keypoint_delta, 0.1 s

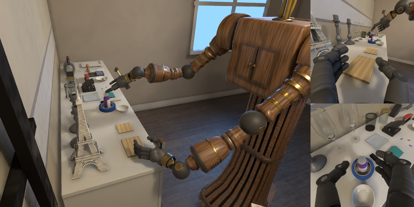R -273 551 1225, -79 57 23, 27 -2 96, 65, tips 0 -42 145, 23 41 146, 0 41 146, -23 41 146. L -36 625 774, -70 -1 71, 71 2 70, 67, tips 0 43 145, 23 -42 147, 0 -42 147, -23 -42 147. Camera 707, 2 47 88, 100 -3 0

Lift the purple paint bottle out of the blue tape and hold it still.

R500500500499500496501500504t500500500i500500500m500500500r500500500 L501501501502499503496503497t500500500i500499500m500499500r500499500
